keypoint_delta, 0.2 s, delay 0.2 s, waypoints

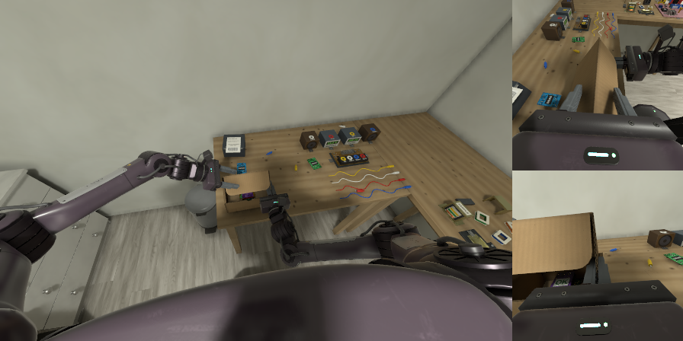R 55 628 395, -18 10 98, 98 0 18, 2. L -85 567 380, 80 57 18, 19 4 -98, 58. Base. Head -10 53. Camera 1547, 0 80 60, 100 0 0

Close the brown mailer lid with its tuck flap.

R501499501503502499494502498 L498506513502492490504507482 B500500500
